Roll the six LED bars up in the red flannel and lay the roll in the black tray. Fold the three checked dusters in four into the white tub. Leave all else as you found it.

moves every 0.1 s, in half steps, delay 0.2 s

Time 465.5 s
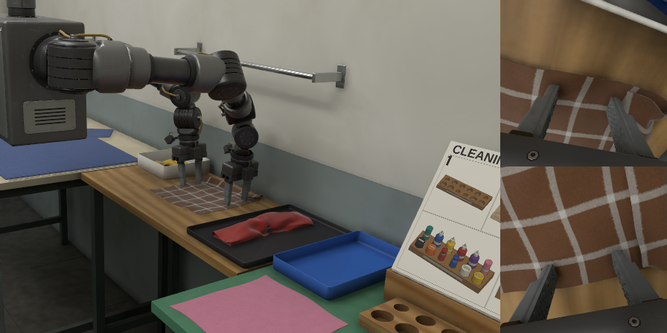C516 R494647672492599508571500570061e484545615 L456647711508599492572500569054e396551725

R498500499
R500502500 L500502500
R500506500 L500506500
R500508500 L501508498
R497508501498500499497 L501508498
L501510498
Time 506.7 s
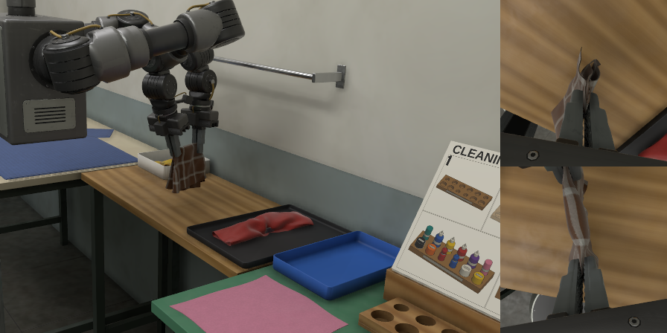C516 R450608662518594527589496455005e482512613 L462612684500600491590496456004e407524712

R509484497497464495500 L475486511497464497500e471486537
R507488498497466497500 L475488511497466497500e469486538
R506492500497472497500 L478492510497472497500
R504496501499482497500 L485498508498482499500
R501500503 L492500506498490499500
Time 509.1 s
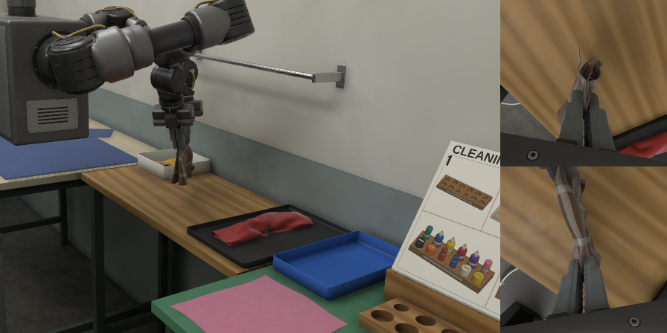C516 R448604667509595531600492496005e485510615 L450608694508599489600492496004e389522725

L497500501 B500500563
B500500557
B500500542
B500500524
L503500497
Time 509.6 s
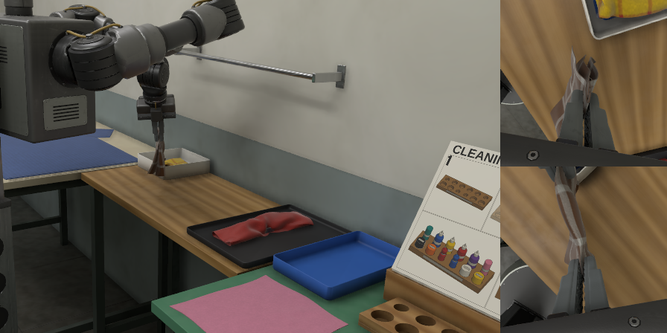C516 R431604686503595531598491516005e479511643 L427608712511599490598491517004e362523730

R503500497
hold
hold
hold
hold
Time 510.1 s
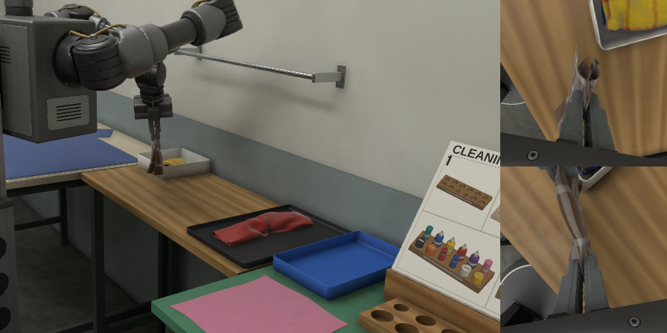C516 R431604687503595532598491518005e478511645 L426608713510599491598491518004e360523730

hold
hold
R498496514501494496500 L494496513501494496500
R495492534502488492500 L484492530504488493500
R493488559506482487500 L476486553506482487500
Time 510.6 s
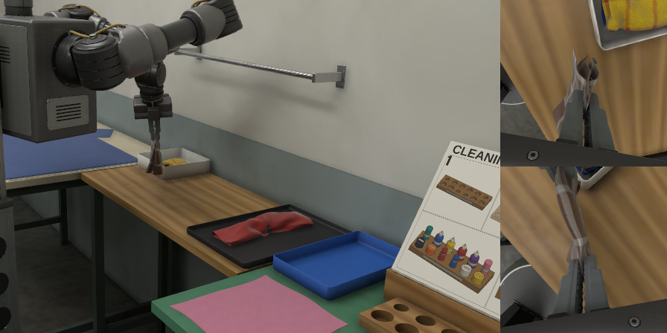C516 R430604688503595532598491519005e478510645 L426608713511599491598491519004e360523731

R493488573507478484500 L471484569507478484500
R497488581508474482500 L475484578508474482500
R501490582508472482500 L480486575508472482500
R507490582510472482500 L487488573508472482500
R510494579510474482500 L492492571508474482500
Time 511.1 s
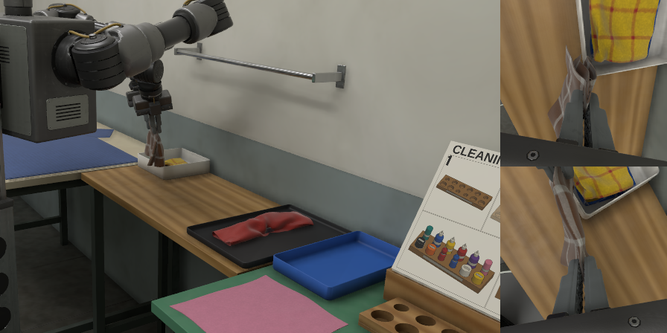C516 R429602705508592538591477536005e470510651 L420604729524597500590477536004e345523738

R514496578510476482500 L495496572510476482500
R516498581509478484500e475506517 L501498574509478484500
R521500583509482486500e478508516 L505500575509482486500
R525502584510484489500e477512518 L511502577508484488500
R533504580510486489500e484520516 L520502576508484488500
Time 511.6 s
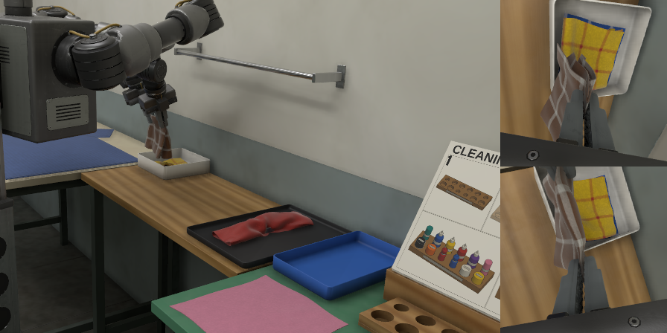C516 R433601724512588546578463550004e464511655 L419603747536592513578463550004e335526742

R537506575510486489500e487520513 L530504571508486488500
R546508565511490487500e492522510 L540506564511488485500
R553510557511492485500 L550510554513492485500
R559518553513496485500 L557516550514496483500
R560524549513498485500 L560520549511500485500
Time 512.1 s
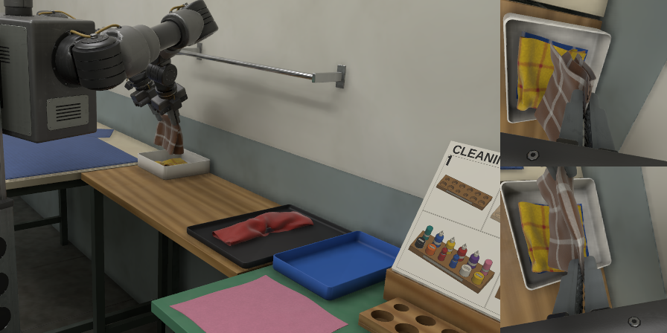C516 R442602742517583554568451554004e461516658 L427605763544587523568451554004e337530742

R551524538510500489500 L550522541511500487500e530528493
R536518526507502492500 L537516529508500490500e525514493
R519508513506502496500 L519508513e514506496
Le504504499
hold
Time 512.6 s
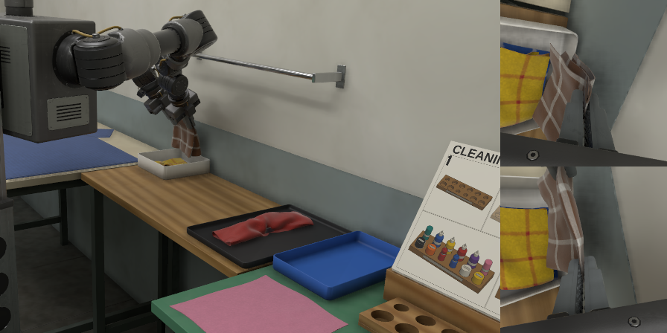C516 R453607750523577560564442550004e460522660 L437609772551581529563442551004e343535740

hold
hold
hold
hold
hold
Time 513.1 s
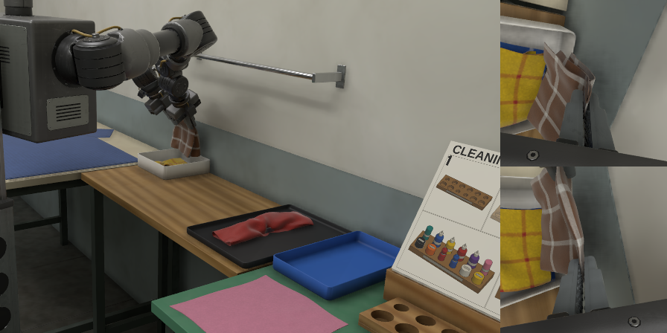C516 R453607750523576560564441550004e461523660 L437609772551581529563442551004e343535740

hold
hold
hold
hold
hold
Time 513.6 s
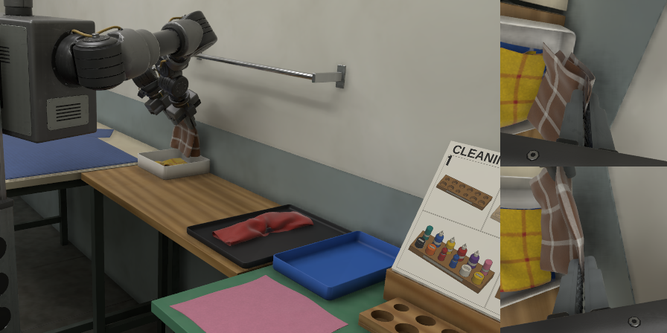C516 R453607750523576560564441550004e461523660 L437609772551581529563442551004e343535740

hold
hold
hold
hold
hold
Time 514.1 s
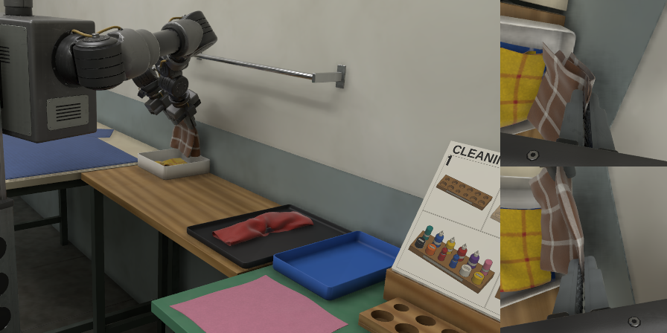C516 R453607750523576560564441550004e461523660 L437609772551581529563442551004e343535740

R503506505 L504504506503500499500
R508512509501500498500 L509510511
R512522514501500496500 L513520517503500497500
R515524518 L515524518503500497500
R512528516501498496500 L512528516503500497500
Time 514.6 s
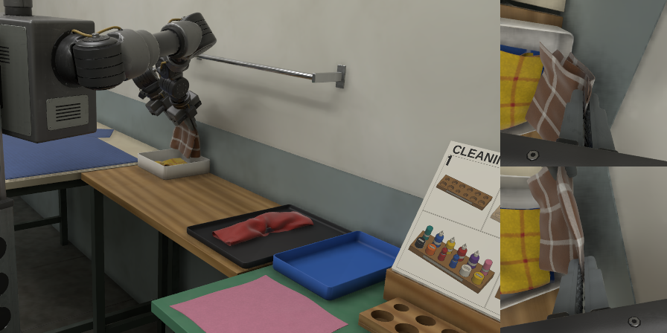C516 R454609752524576561563440550004e460525661 L439611773552580530563440550004e344537739

R506528513501498496500e494530504 L508526513503500497500
R502526507e502536501 L502526507
R497526501 L499524502
R493522496499502502500 L493524496500500500500
R489522490499502504500 L488520492497500501500
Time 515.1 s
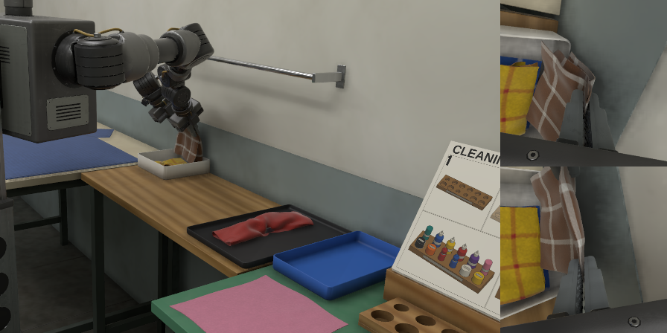C516 R455616754525575561561439550004e459532662 L440618776553579531562439549004e346542739

R478520482496502505500 L478520482496502505500
R472522476496502505500 L473520479496502507500
R466524474496502507500 L470524476496502507500
R468528475496504507500 L470530476494502506500
R470532476494504506500 L471534478494502506500
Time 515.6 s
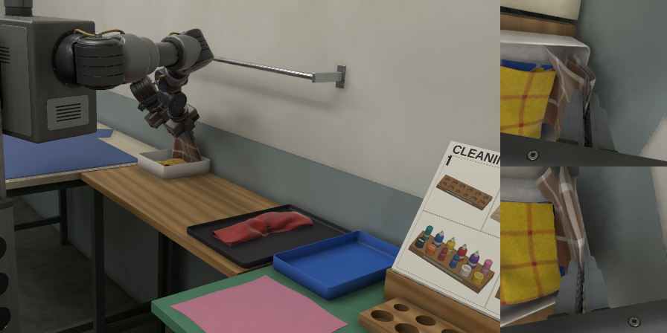C516 R450621750523577559565443550004e459535662 L435623772551581529565442550004e343544740

R472536476494502506500 L471536478494502506500
R472538476493502508500 L473538479495504509500
R473536479493502508500 L475538479495504509500
R475534479496502507500 L477538480496502507500
R477536480496502507500 L476536482494502506500
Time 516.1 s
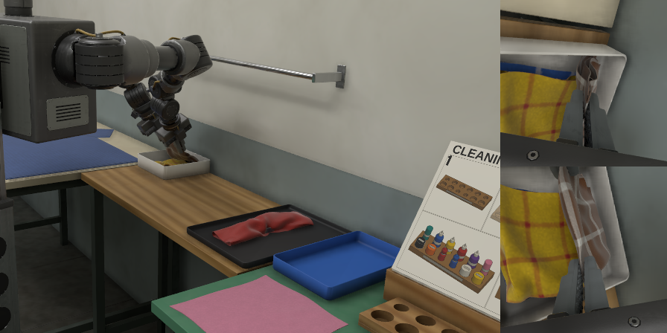C516 R443629745519582554569449551004e458540662 L429631767546586524569449550004e341547740

R478534482496504505500 L480532485494504506500
R482528486496504505500 L483528488
R487520489497504503500 L489520490499504504500
R492512493 L494512494
R495504496 L497504497499502502500
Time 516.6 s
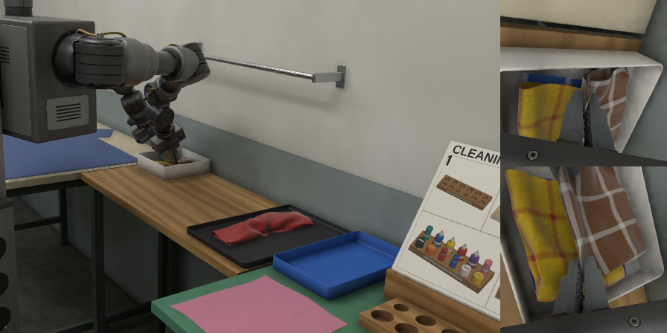C516 R438637741517584551573454551004e457544662 L424639764543588519573454551004e339551740

hold
hold
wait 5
R500498500499500502503 L500498500499500502510
R500496500499500504510 L500496500497498503511e507490498
R501494498496500507500 L499496497496498505500e511486497
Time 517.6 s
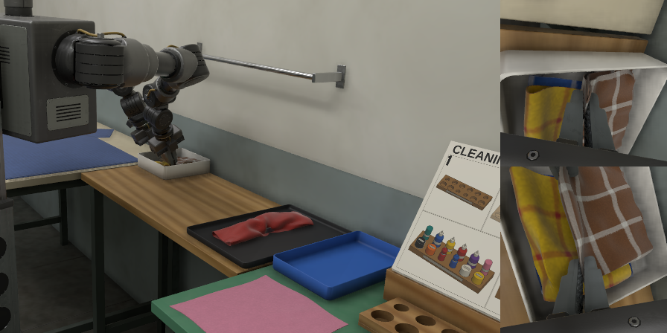C516 R438637741517584551573455551004e457545663 L424640763542589519574455550004e339551740

R499494497496500507506 L497496495494498506500
R494494494495500509500 L492496491493500508500
R489496490495500509500 L487496489493500508500
R483496486492500510500 L483496486495500509500
R482494484492500510500 L482496484494500511503
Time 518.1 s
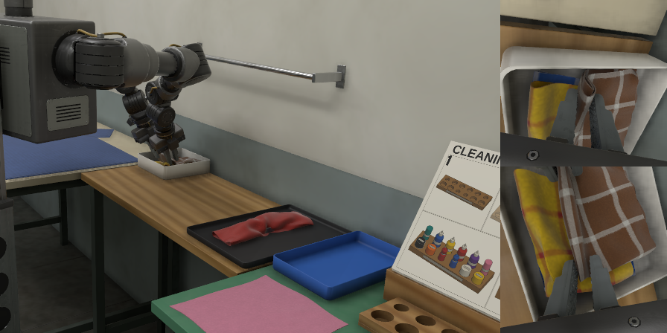C516 R437636740512587548576461552015e458544662 L423639762537592515575461553015e342548740

R484490484495500509500 L482490484494500511500
R486486485495498509504 L484486484495498509500
R487480487495498509500 L485478487496498507500
R487472489497496510509 L485470487498498508506
R490466491498496508500 L485464489498496508500
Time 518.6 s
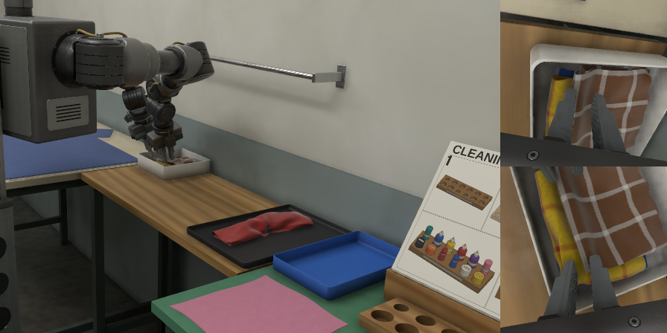C516 R433634736505590544578469555020e461542661 L419636758530595511578469555018e342545740

R494462492498496506506 L487460487498496508506
R494460492500494506500 L491454489496496505500
R494454494500494506507 L491448489497496503507
R496446494501494504500 L491442489497494503500
R496444494501494504503 L493440489497494503503
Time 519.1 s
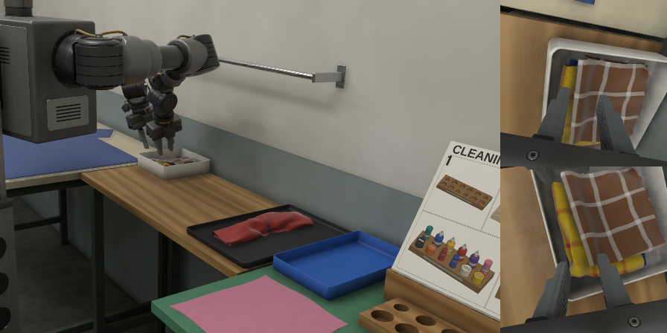C516 R432624734498590543577474558037e465535658 L416626756525596510577474558037e341538741

R499450496 L496448492
R501466496499496502500 L496464494499498502500
R501482498499498502500 L499480497
hold
hold
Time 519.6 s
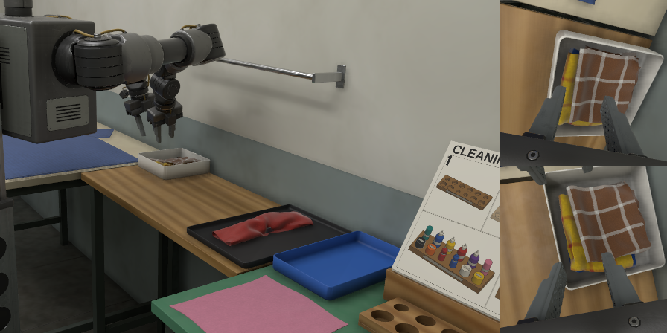C516 R431614733494590543576476561040e468529656 L415615754524597510576475561040e340531741

L500498500
L500498500
hold
hold
R503494484501500498505 L492494493501500498506e493490502
R505486466501500496517 L483488486501500498518
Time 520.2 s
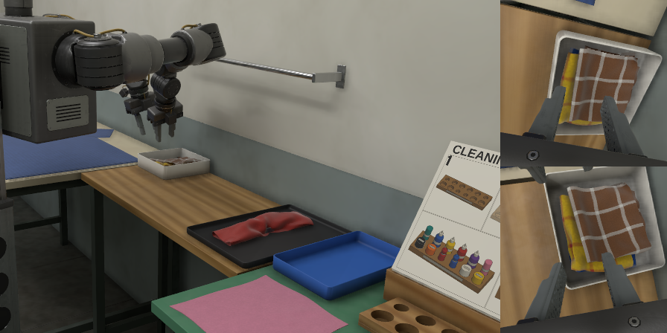C516 R431614733494590543576476560040e468529656 L415615754523597510576476561040e340531741

R509478440503500497500 L469478477504500495500
R510472423504500495522 L461472471504500493526
R515470415504500495500 L455468469506500494500
R513470414504500495512 L456468467506500494512
R513472414504500495500 L455468469504500493500
